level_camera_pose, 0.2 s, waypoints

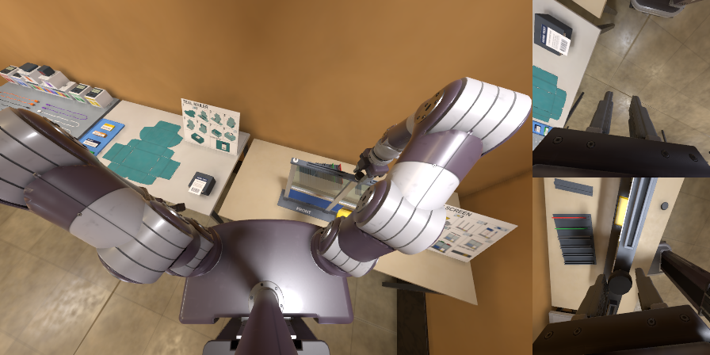R 372 618 335, -1 100 -1, 9 -1 -100, 44. L -383 648 166, -22 98 3, 1 4 -100, 28. Base. Head 0 62. Camera 1831, 0 88 47, 100 0 0
R593654334499600499509499400044 L404662291478598503501504400028 B500500500 E500500

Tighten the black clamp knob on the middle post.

R593654334499600500552500415044 E501500
